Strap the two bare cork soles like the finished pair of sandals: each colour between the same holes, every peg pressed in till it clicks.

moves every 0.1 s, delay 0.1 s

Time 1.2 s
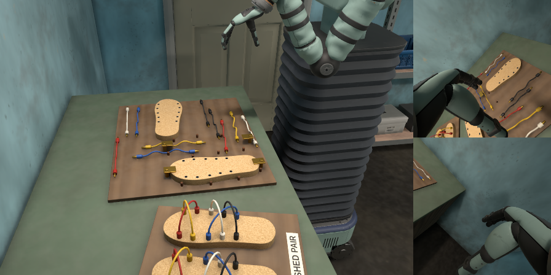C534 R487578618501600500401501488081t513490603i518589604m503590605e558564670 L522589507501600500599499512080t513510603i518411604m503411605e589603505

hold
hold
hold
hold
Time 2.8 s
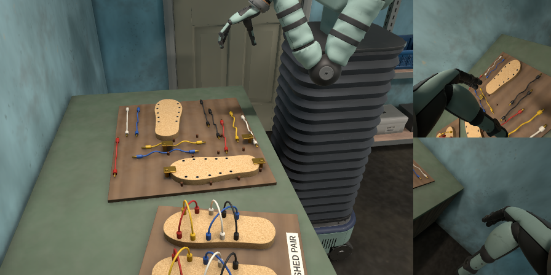C534 R488577619500600500401500488081t513490603i518589604m503590605e558564670 L523588508500600499599500512080t513510603i518411604m503411605e584600481

L501498500e485474444
Le483467445
Le483460448
Le484456454
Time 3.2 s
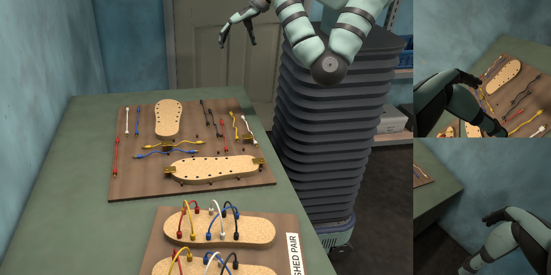C534 R488577619500600500401500488081t513490603i518589604m503590605e558564670 L523589508500600499599500512080t513510603i518411604m503411605e577586457

Le484453461
L501497500e485452468
R501492500 L501491500e486458478
R501485500 L501482500e488470489
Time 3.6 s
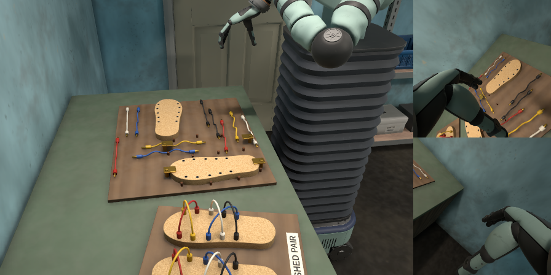C534 R488576619500600500401500488081t513490603i518589604m503590605e557563670 L523587507500600499599500513080t513510603i518411604m503411605e570566443

R502482500 L501470500
R502481500 L501460500
R501487500 L502463501
R501494500 L502471501
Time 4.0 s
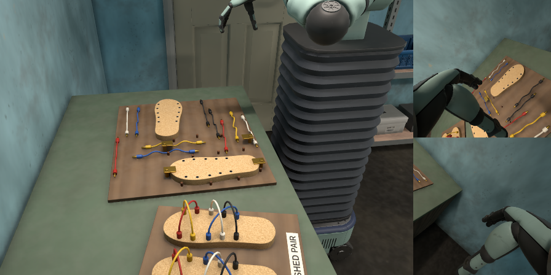C534 R488570619500600500401500488081t513490603i518589604m503590605e555559671 L523573508500600500599500512080t513510603i518411604m503411605e564551441

L501483500
hold
R501498499
L501499499
hold
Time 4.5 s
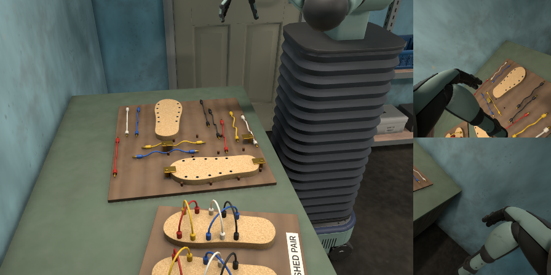C534 R488569619500600500401500488081t513490603i518589604m503590605e555558671 L523569508500600500599500512080t513510603i518411604m503411605e562547441

hold
R502498500 L502498499
R503497500
hold
hold
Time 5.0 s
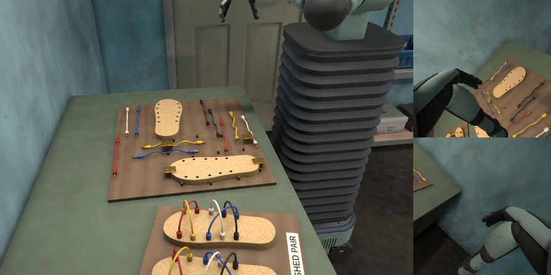C534 R488569619500600500401500488081t513490603i518589604m503590605e555558672 L523569507500600500599500512080t513510603i518411604m503410605e563547441

hold
R501500499 L501499500
R501503499e500496504 L501503500e499494497
R501508500e501493509 L501509500e499489494
R501514500e500497509 L502514500e499493494
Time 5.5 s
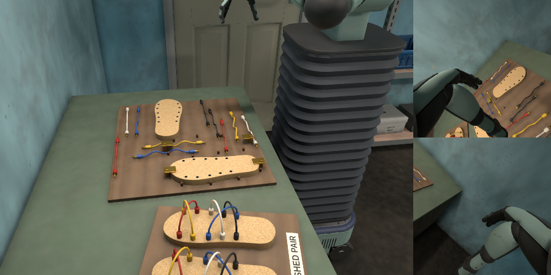C534 R488572619501600500401501488081t513490603i518589604m503590605e556557674 L523572507500600500599500512080t513510603i518411604m503411605e562545439

R500517500e500502508 L501517500e498498495
R500521500e500506507 L500521499e498504496
R501524500e500509506 L500524499e498509496
R501522499e500511505 L501522500e497511498
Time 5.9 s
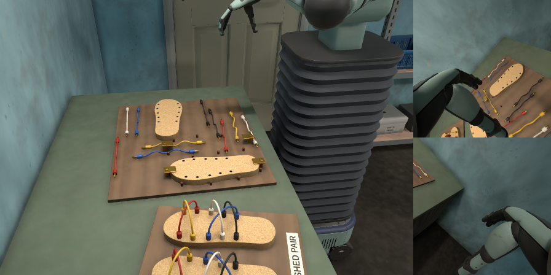C534 R488582619501600500401501488081t513490603i518589604m503590605e556559677 L523582507500600500599500512080t513510603i518411604m503411605e562546437

R501519499e499511503 L502519500e497511498
R502516500500500499500e499510503 L502517500e497511499
R502514500e498509503 L501514499500500499500e496512499
R501516500e498511503 L501516499e496517499
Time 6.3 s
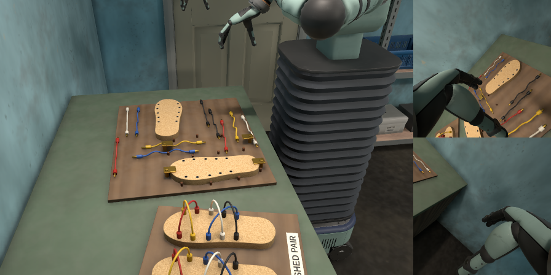C534 R488591619501600500401501488081t513490603i518589604m503590605e556564679 L523590507501600500599499512080t513510603i518411604m503411605e560551437

R501517500e498512503 L500519500e495521499
R501518499e498512503 L499523500500500499500e495524499
R501518500e498512502 L499524499501500498500e495525499
R501518500e498512503 L498525499501500498500e494526499
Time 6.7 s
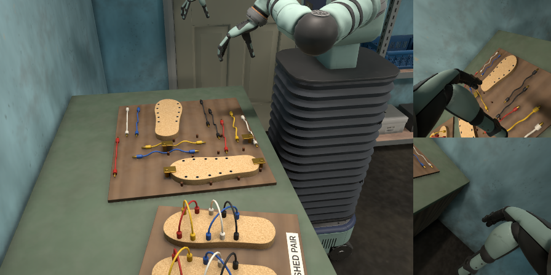C534 R488600619501600500401501488081t513490603i518589604m503590605e555569680 L522601507503600500599497512080t513510603i518411604m503411605e558562436

R501519499e498513503 L498527499500500498500e493528500
R501518499e497513502 L498528500500500497500e493527500
R501517500e498512502 L498527500500500497500e494526500
R501516500e498510502 L498524499500500498500e495525499
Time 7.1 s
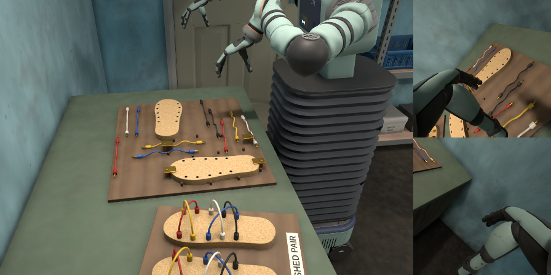C534 R487609619501600500401501488081t513490603i518589604m503590605e555574681 L520614507507600500599493512080t513510603i518411604m503410605e555574436

R502515500e498510502 L498524499501500498500e494525499
R502517500e498511502 L498528499501500497500e493528499
R501519500e498511502 L498532499500500497500e492531500
R501518500e498509501 L497531499500500497500e492530500
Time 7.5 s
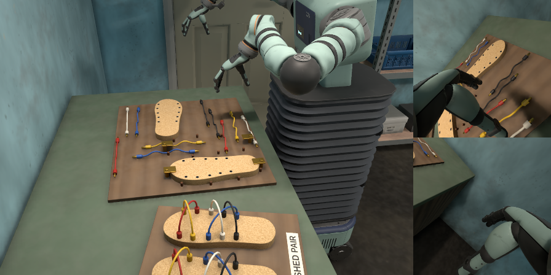C534 R488617619501600500401501488081t513490603i518589604m503590605e554578682 L519627507511599501599489512080t513510603i518411604m503410605e552586436

R502515499e499507501 L498527500e492527499
R502510499500500501500e499504501 L499520500500500498500e491522499
R502504500 L500511500e494514499
Le498506499
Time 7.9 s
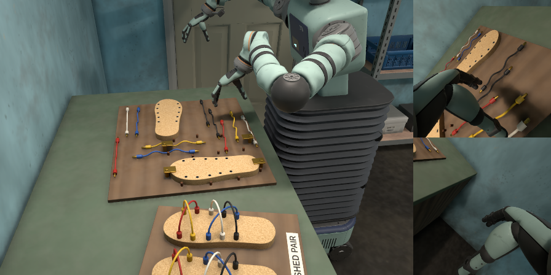C534 R488623619500600500401500488081t513490603i518589604m503590605e554579683 L518637507515599501598485512080t513510603i518411604m503411605e549595435

R502498500
hold
hold
hold
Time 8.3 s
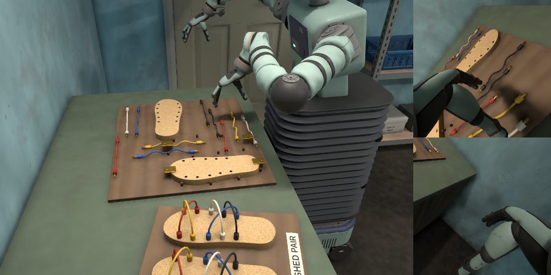C534 R488622619500600500401500488081t513490603i518589604m503590605e554579683 L518637507514599501598486512080t513510603i518411604m503411605e549595435

hold
Li499500500m500507500
R502499500 Li497500500m500525495
Li496500500m501545478
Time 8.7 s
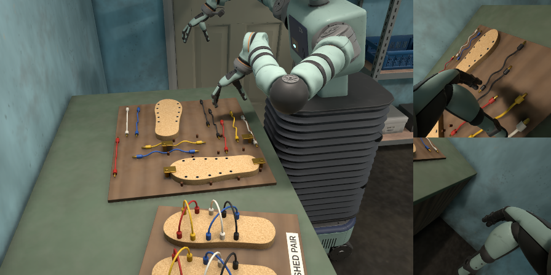C534 R488622619500600500401500488081t513490603i518589604m503590605e555579683 L518637507514599501598486512080t513510603i517411604m503420605e549595435

Li496500500m502543461
Li498500500m500526465
Lm500508482
Lm501502494
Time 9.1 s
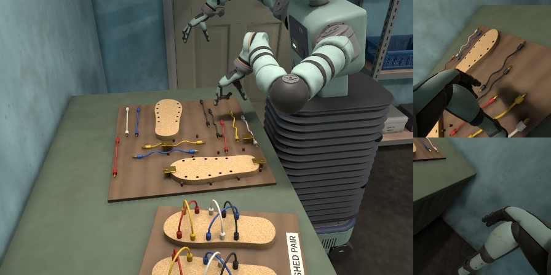C534 R488622619501600500401501488081t513490603i518589604m503590605e555579683 L518637507514599501598486512061t513511603i513411604m505463566e549595435

Lm501501496
hold
Ri499500500m500493500 Lm500500498
Ri497500500m500474495
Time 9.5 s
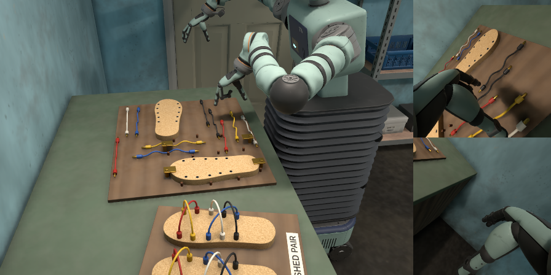C534 R488622619500600500401501488081t513490603i518589604m503588605e555579683 L518637507514599501598486512060t513511603i513411604m505464563e549595435

Ri496500500m501455478
Ri496500500m502457461
Ri498500500m500475464
Rm500492482
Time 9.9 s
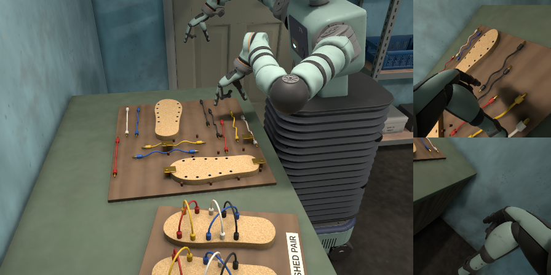C534 R488622619501600500401501488061t513490603i513588604m504538570e555579683 L518637507514599501598486512060t513511603i513411604m505464563e549595435

Rm501498494
Rm501499497
R500499498t500503501i499497501 L500499499t500497501i499503501
R498498492498500500500t500508501i499491501m500500498 L493497497498500500500t500491501i499508501
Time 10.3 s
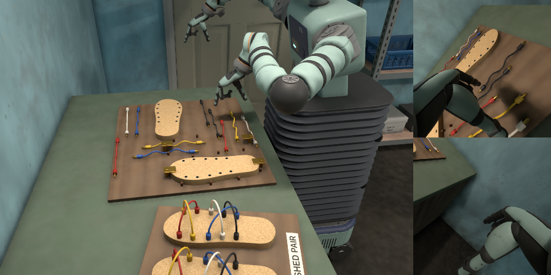C534 R488622618501600500401501488060t513490603i513588604m505536563e554580683 L518637507514599501598486512060t513510603i513412604m505464563e549595435

R495498485497499500500t500511501i500488501 L484496495496500501500t500489501i500512501
R490498474495499500500t500512500i500488500 L471494493492501502500t500488500i500512500
R486498464493499499500t500511500i500489500 L461492491489502502500t500489500i500512500
R484498458492499499500t500512500i500488500 L455492489488501502500t500488500i500512500
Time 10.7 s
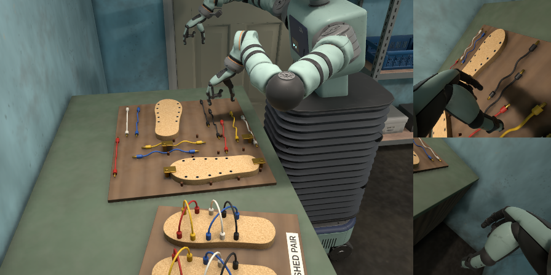C534 R483622607502600493401501487038t513504604i513573605m505537563e543589678 L506635503513599490599488512038t513496604i513427605m505464563e544593439

R483497456492499500500t500514500i500488500 L453494488487501503500t500486500i500513500e483504517
R483496455492498500500t500512500i500490500 L453496489487501503500t500488500i500512500e483508519
R484497455491498499500t500509500i500495500 L452498489487501503500t500491500i500511500e483509521
R484497456491499499500t500498500 L452499488486501504500t500491500i500505500
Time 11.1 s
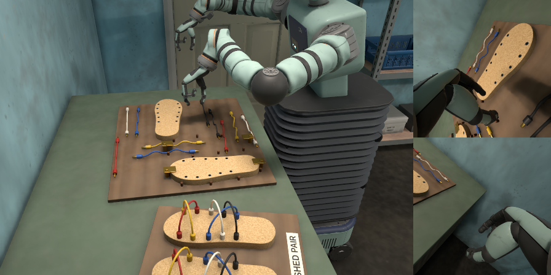C534 R475621587504598480401501484018t513518605i513561605m505537563e527598665 L484633498510595470599493513017t513482605i513442605m505464563e537595447

R483497456491499500500t500503499i500492499m500500499 L452500488486500504500t500501500
R483497456491499500500t500500499i500499500m500500499 L453502488487500504500t500496499i501507499m500500499
R483498456491499499500t500507499i500495499 L455507489487500504500t500498500i500502500m500500499
R483498457491499499500t500501500i500502500m500500501 L457515490486500503500t500496499i500503499
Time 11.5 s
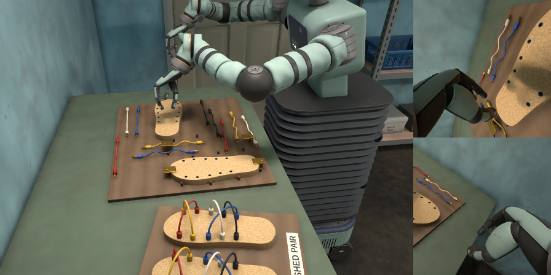C534 R467621566507595468402501483015t513519604i513557605m505537562e517603649 L462635492507587452599499514010t513478604i513447605m505463562e530598458

R484497458491499500500 L459521490486501503500t501491498i501507498m500500498
R485497460492499500500 L464523491488501504500t500499500i500501500m500500501
R487498466493499500500 L470522493490500504500i499496501m500500501
R491498477494500500500 L480515495493500503500t499503501
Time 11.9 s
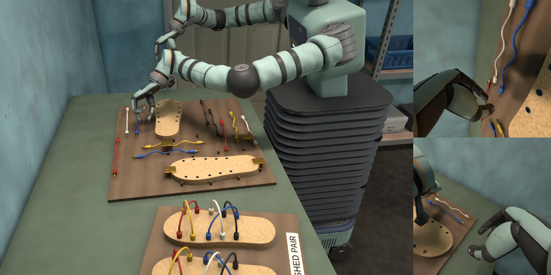C534 R460620548509590458402501480015t513520604i513558605m505536563e511606635 L445645487505577437599505514005t513474604i513449605m505464562e524602472

R496498488496500500500 L489507498495501502500
R499498496 L496502499i500499500
hold
hold
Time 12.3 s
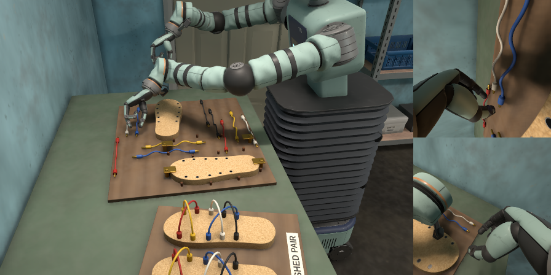C534 R459620545509589455402500480015t513520604i513558605m505537563e510607632 L442647487504574433599507513008t513476604i513446605m505463562e523603475

hold
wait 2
R501498501 L502498501
hold
L502498500
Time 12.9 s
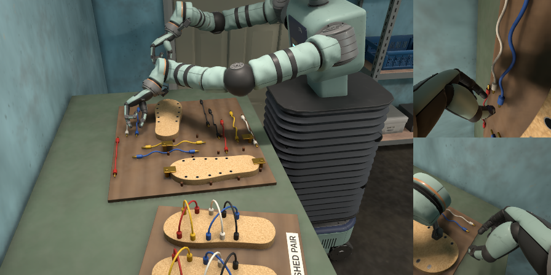C534 R459620545509589455402500480015t513520604i513558605m505537563e510607632 L442647487504574433599507513008t513476604i513446605m505463562e523603475

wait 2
L502502500
L502506500
L502510500
L501512500
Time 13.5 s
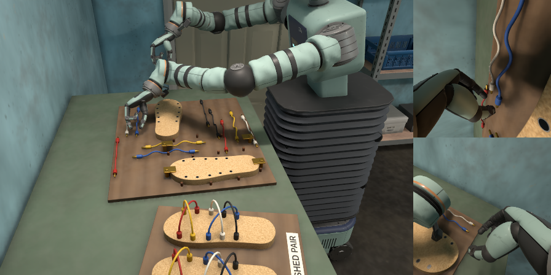C534 R459620545509589455402500480015t513520604i513558605m505537563e510607632 L442650487504574433599507513008t513476604i513446605m505463562e524605476

L501510500
L502506500500501500500
L502502500
hold
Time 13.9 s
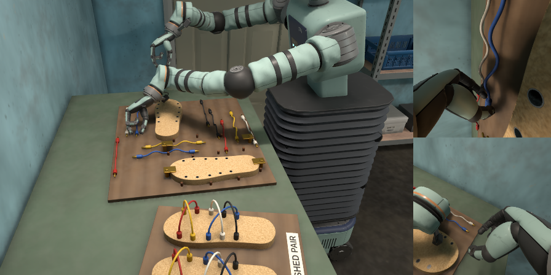C534 R459620545509589455402500480015t513520604i513558605m505537563e510607632 L442654487503574433599507512008t511475604i513446605m505463562e524606477

hold
Lt503499500i500502500
Lt502496500i500504500
Li500504500
Li500504500
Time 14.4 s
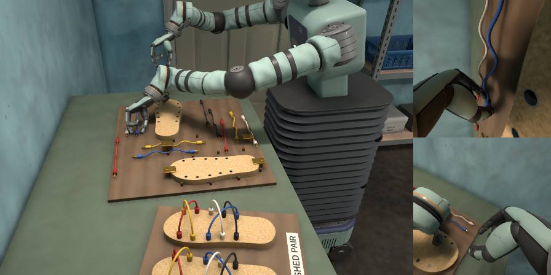C534 R459620545509589455402500480015t513520604i513558605m505537563e510607632 L442654487503574433599507512006t510475604i513448605m505463562e524606477

Lt502495500i500505500
hold
Lt503494500i501506500
Lt502498500i500504500
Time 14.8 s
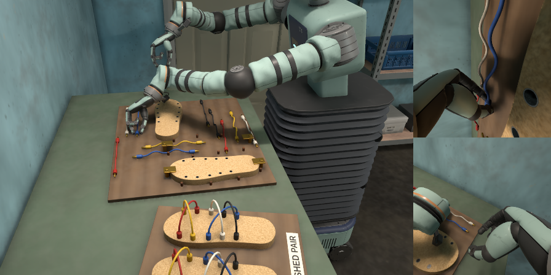C534 R459620545509589455402500480015t513520604i513558605m505537563e510607632 L442654487503574433599507512003t510473605i513451606m505463562e524606477

Lt503493498i501507497m500500499
Lt503488496i502511495m500500497
Lt504485495i503514494
Lt503487495i503515494m500500497
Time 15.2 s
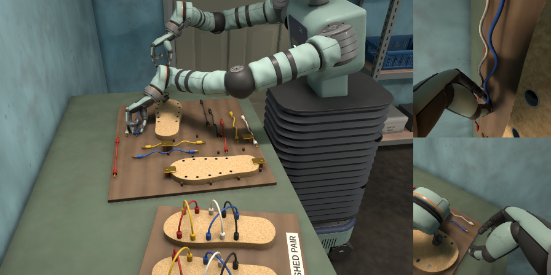C534 R459620545509589455402500480015t513520604i513558605m505537563e510607632 L442654487503574433599507512001t511471604i513452606m505463560e524606477

Lt503487495m500500497
Lt502487496
Lt502488496m500500497
L502499499
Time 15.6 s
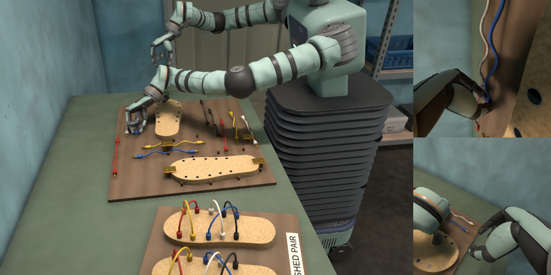C534 R459620545509589455402500480015t513520604i513558605m505537563e510607632 L442654487503574433599507512000t511470604i515452606m505463557e524606477

L502496499
L502489500502499500500m500500498
L502481501504499501500t503490497i501513495m500500498
L502475503507498502500t503494499i500509497e498487494
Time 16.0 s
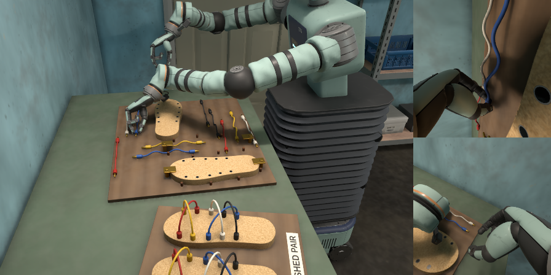C534 R459620545509589455402500480015t513520604i513558605m505537563e510607632 L442651487503576435599507513000t511470604i515452606m505463555e524604475

L501470505510497503500t503495499i500508497m500499499
L500468508512497504500i499507497m500499500
L500467510515496505500t502493498i500507498
L501467510516496505500m500500501
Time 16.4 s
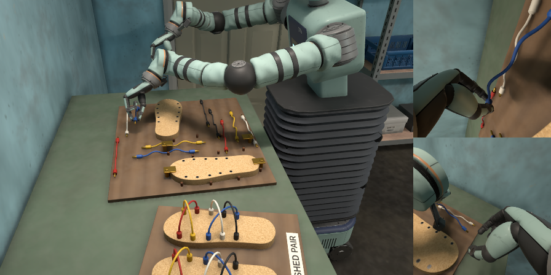C534 R459620545509589455402500480015t513520604i513558605m505537563e510607632 L441639490501586448598510519002t512472605i514453605m505462554e523598471

L502468510516497506500
L504469510516496506500
L507472508515496506500
L513477504515497507500t501496499i501504499e507495481
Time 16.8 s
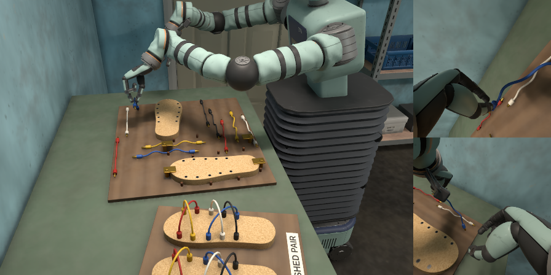C534 R459620545509589455402500480015t513520604i513558605m505537563e510607632 L442625496496596471595513527000t513467603i514457604m505462554e525595466

L519481500516497508500t501495498i501505498
R501498497 L525485495516497508500t500499501i500501501m500501508
R502498494 L530488493515497507500
R503499486 L532490492514497507500t500498501
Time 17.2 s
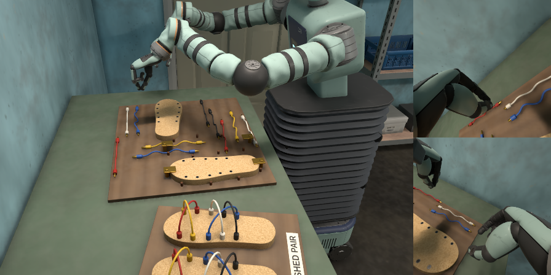C534 R459620544509589455402500480015t513520604i513558605m505537563e510607631 L450618496484599494592517535000t513467604i514457605m505464558e532595452

R504499477 L532492491514497508500t500495500
R505499469 L530494491513498507500t500495498i500505498
R504499476 L519496495508499504500t500495498i500506498m500500497
Li501506498
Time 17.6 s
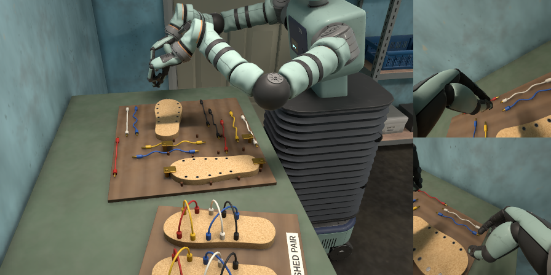C534 R460620533509589455402500480015t513520604i513558605m505537563e508607622 L463615493473595512589520542000t513466605i514457605m505464562e542597441

L501499501
L501499502m500500498
Lm500500498
R502498500 Li501504499
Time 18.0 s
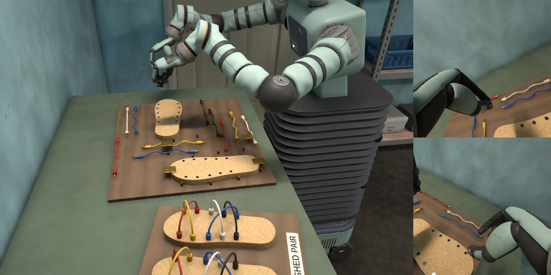C534 R460620533509589455402500480015t513520604i513558605m505537563e508607622 L463615493473595513588520542000t512467604i514458605m505463559e543597441

R501498501 Lt501496499
R501495504 L499501500498500499500t500500499i500500499m500500501
R501491507 L496505501495500497500t500506500i499492501m500500503
R500485511 L492510501491501495500t500509500i498485502m500500505
